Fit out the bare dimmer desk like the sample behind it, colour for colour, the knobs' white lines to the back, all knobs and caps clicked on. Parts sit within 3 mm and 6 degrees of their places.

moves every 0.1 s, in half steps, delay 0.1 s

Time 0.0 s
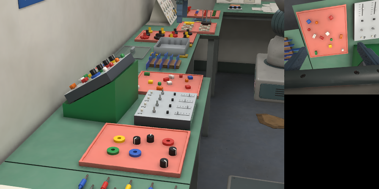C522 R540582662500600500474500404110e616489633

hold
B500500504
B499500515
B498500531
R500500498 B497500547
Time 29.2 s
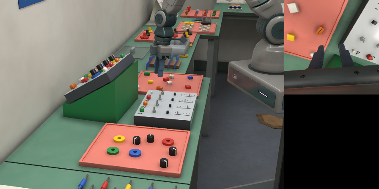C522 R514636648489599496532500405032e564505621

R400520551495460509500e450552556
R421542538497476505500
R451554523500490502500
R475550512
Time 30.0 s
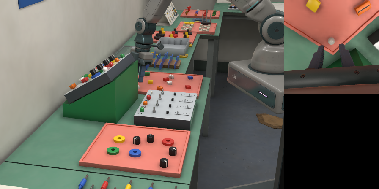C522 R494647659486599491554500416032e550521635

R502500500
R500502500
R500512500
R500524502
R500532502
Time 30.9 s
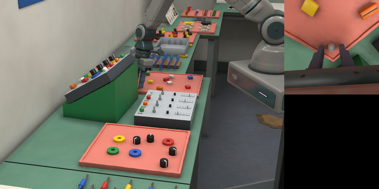C522 R494654659486599491554500416021e547525638

hold
hold
R500498500
R500484500
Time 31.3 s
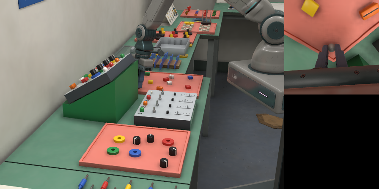C522 R494654659486599491554500416014e547525638

R500464498
R505428495
R515404490500502500500
R533408479500512500500
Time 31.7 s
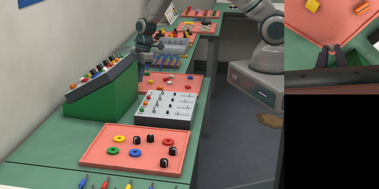C522 R495642658485598491554500416014e553517634

R552434466500524500500
R566474454500542500500
R570502443500558498500
R560520428500568498500
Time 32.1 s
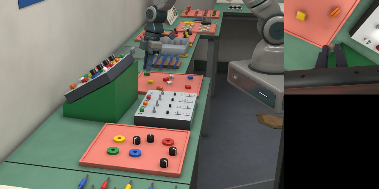C522 R507634650483598495529500404014e563506625

R536524416500568500500e503496415
R505526410500564500500
R481528412500556500500
R476530435500536500500
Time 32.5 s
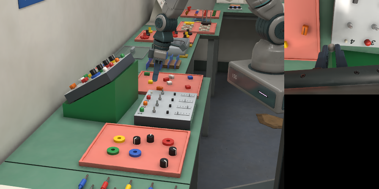C522 R510639632483598502485500401014e562508607

R484528462
R494516487500504500500
R497506496
hold
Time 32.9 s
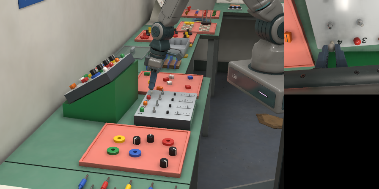C522 R508643627483598504478500402014e560511602

hold
hold
R500504500
R502510498
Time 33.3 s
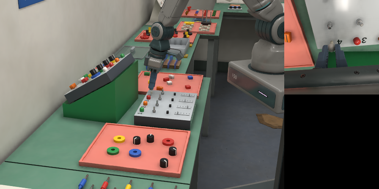C522 R508643627483598504478500402014e559511602

R502514498
R502514500
R500514500
R500516500
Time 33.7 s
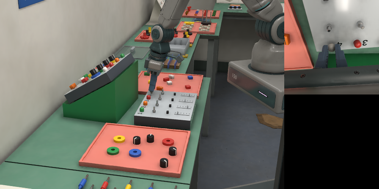C522 R508646627483598504478500402014e558513603

R498520500
R498524500
R498524500
hold
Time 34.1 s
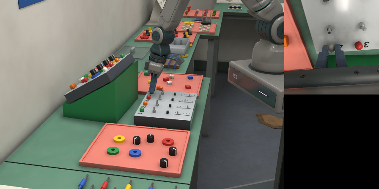C522 R508647627482598504478500402014e556513604

R498510500
R500500500
R500498500
hold
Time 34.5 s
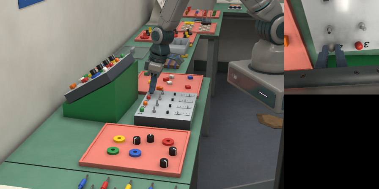C522 R508647627483599504478500402014e557513604

hold
R500496500500498500512
hold
R500498500
hold
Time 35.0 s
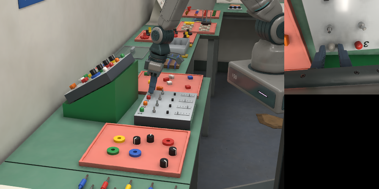C522 R508647627483599503479500402026e557513604

R499494496
R498482488
R494474462500500500503
R489476429
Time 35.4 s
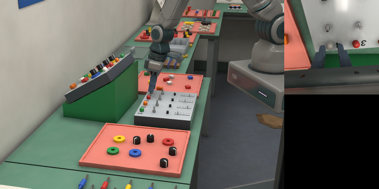C522 R508644624483599503479500402026e559512600

R486484395499500496512
R483492375499500494500
R481498369499500492523
R477500370499500492500e520538406
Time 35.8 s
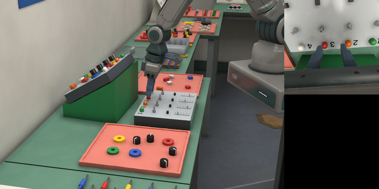C522 R504642601487599503479500402049e565515582

R469500373499500492505e516544415
R463500374497500492500e509548428
R457500377497500490500
R452500380497500490500
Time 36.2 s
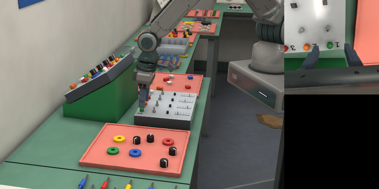C522 R497641575493600502479500402054e567524567

R446500379497500492500
R440502382497500492500
R439508388497500492500
R442522397
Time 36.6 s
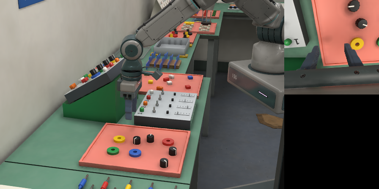C522 R486642552499600501478500402054e562538559

R456532424
R475536457
R490528485
R495514497
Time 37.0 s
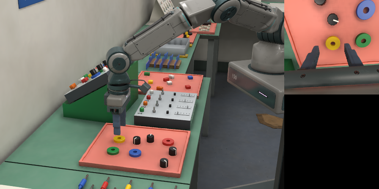C522 R480648541500600500478500402054e557550557

hold
hold
hold
R500512500
R498524498
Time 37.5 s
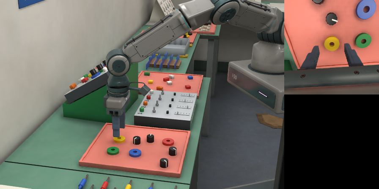C522 R480649541500600500478500402054e557550557

R498532498
R498530500
R500522502
R500512500500500500460
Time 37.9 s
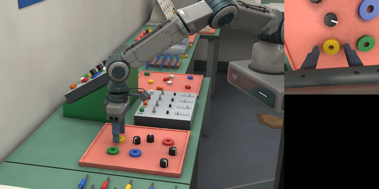C522 R479655541500600500478500402054e556554557

R500504500500500500460
R500502500500500500463
hold
R500498502
R502486502e505494495
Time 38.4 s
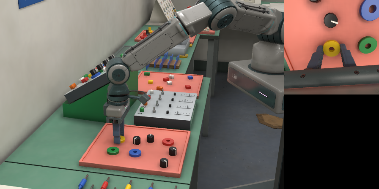C522 R479656541500600500478500402036e555554557

R505470509e512478496
R523454531
R543446558
R563450584
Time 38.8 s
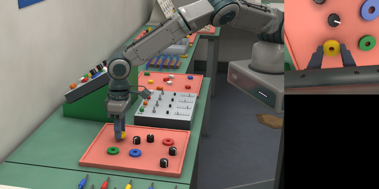C522 R482649545499600500478500402036e560545557

R573462596
R576472604502500498500
R576476604e534424535
R574482600e530434536
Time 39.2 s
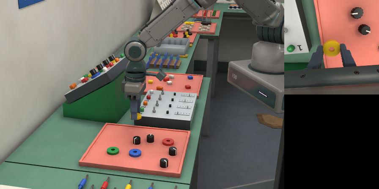C522 R497642563500600499478499402036e567526564

R568488589
R548498566
R528506540
R512508514
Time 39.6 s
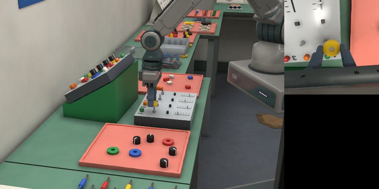C522 R509640579500600500478500402036e570518570

R505504503
hold
hold
hold
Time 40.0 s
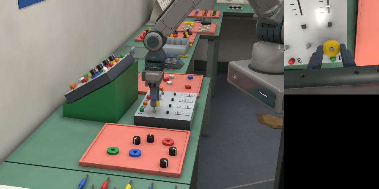C522 R510641580500600500479500402036e569518570

R496506503
R494514503
R496524501
R500526500
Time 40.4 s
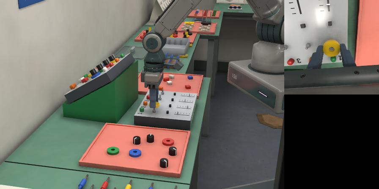C522 R509644581500600500478500402036e568520570

R502524500
R500520502
R500516500
R500514500
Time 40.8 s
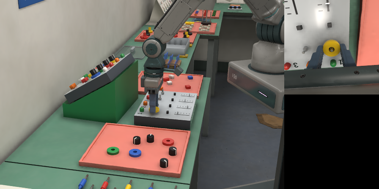C522 R509648581500600500479500402036e565522570

R500510500
hold
hold
R500502502500500500512
hold
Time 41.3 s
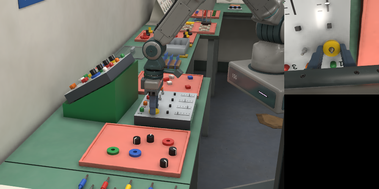C522 R509649580500600500479500402036e565523570

hold
R500500500
R500492498
R499478496
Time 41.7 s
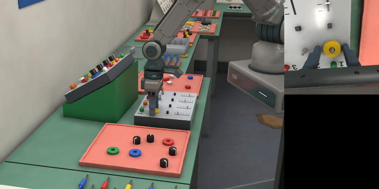C522 R509649581500600500478500402048e565523570

R505466479
R513460450
R520466414500500500505e552492458
R524480391
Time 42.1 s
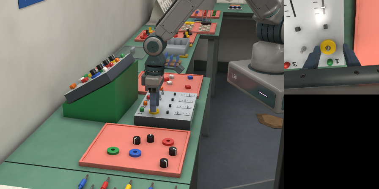C522 R510642574500600500478500402048e572520566

R528494378
R528502377
R527512381
R524526391
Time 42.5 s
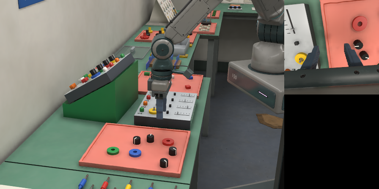C522 R516641550500600500478500402053e581523555

R518534420
R510536456e506532471
R504526483
R501514496
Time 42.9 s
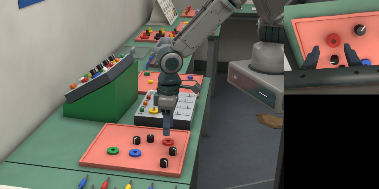C522 R519647536500600500478500402053e583529550

R500504500
hold
hold
R500512500
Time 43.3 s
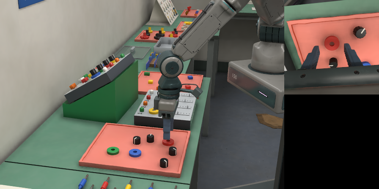C522 R519649536500600500478500402053e582530549

R500526500
R500534500
R498530500
R500522500
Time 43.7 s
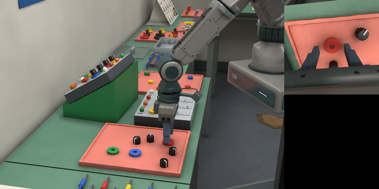C522 R519654536500600500478500402053e580534548

R500512500500500502460
R500504500500500502460
R500500500500500500460
R500500500500500500490
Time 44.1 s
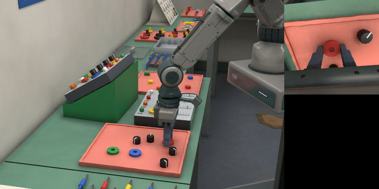C522 R519656536500600500478500402036e580535548

R500498502500500500490
R501488508500500500490
R499474518
R493460550
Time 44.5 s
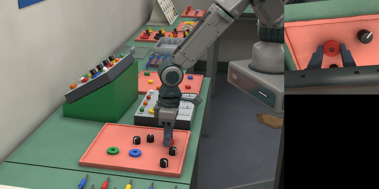C522 R519655536500600500478500402036e580532549

R490454582
R486456607
R487460617e482454555
R486462621e480458556
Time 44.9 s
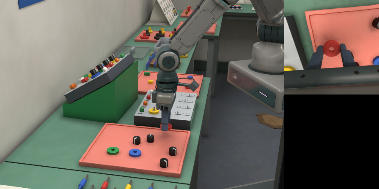C522 R517646553500600500478500402036e577522559

R486464623e481460560
R486466623e477464562
R486470621e477470562
R486482611e474480554
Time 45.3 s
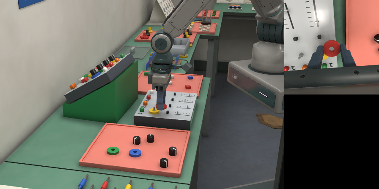C522 R515640575500600500478500402036e574516568

R490498595
R495516561
R496524529
R499520508
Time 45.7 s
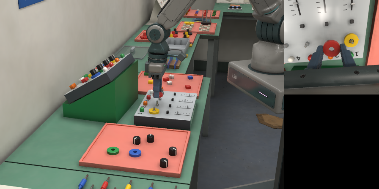C522 R512639595500600500478500402036e568515578

hold
hold
R500500500
hold
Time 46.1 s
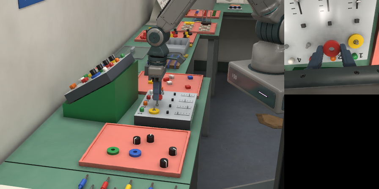C522 R512641595500600500478500402036e567515578

R500504502
R500510502
R500518502
R500524500
R500526500
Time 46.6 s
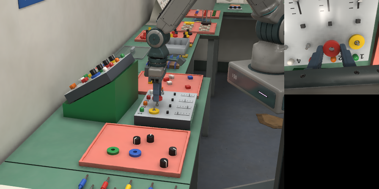C522 R512644595500600500478500402036e565517578

R500522500
R500518500
R500514500
R500512500
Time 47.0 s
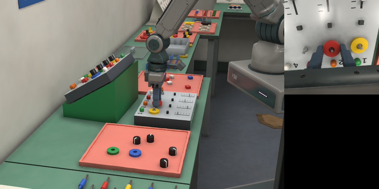C522 R512648595500600500478500402036e563519578

hold
hold
hold
R500500500500500500512
hold
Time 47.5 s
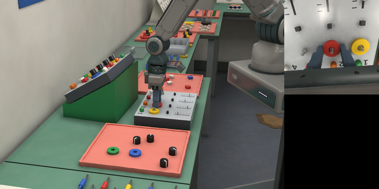C522 R512649595500600500478500402036e562519578

hold
hold
R500492498
R497476494
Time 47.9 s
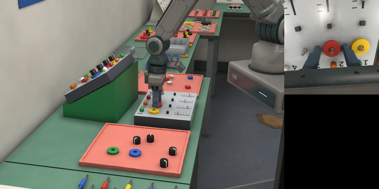C522 R512649595500600500478500402048e562519578

R486462474
R469458438
R453468404500500500503
R444484383e511540438
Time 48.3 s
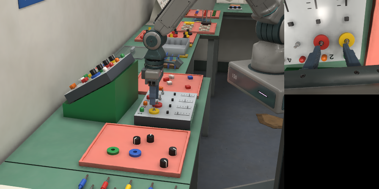C522 R507641584500600500478500402051e567519573

R439496376e501554437
R437500374e493562442
R437500374e487564451
R437502376e482570458
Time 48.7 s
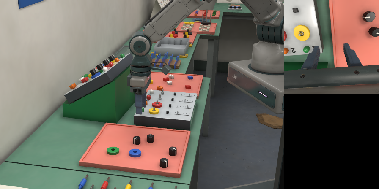C522 R496640562500600500478500402051e567527563

R437502376498500500503e475578465
R437504376
R438510380
R441522386
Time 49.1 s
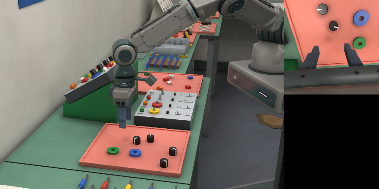C522 R482641534500600501478501402054e560548555

R455532412
R474538447
R489530479
R495516495
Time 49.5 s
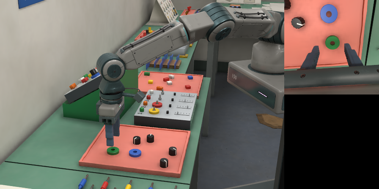C522 R476648522500600501478501402054e554565555

R496504501
hold
hold
R500514502
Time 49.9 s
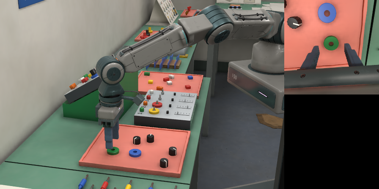C522 R475648522500600500478500402054e553565555

R501526504
R501536504
R498532502
R500522500
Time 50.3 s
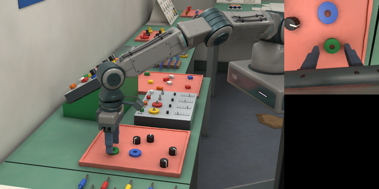C522 R475654522500600500478500402054e553569556

R500512500500500500460
R502504500500500500460
R502502500500498500460
hold
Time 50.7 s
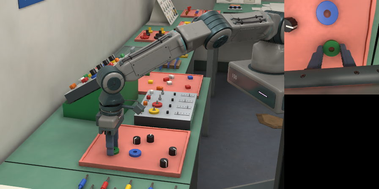C522 R475656522500600500479500402036e553569555

R500498502500500500500
R503488508
R509474521
R524462553
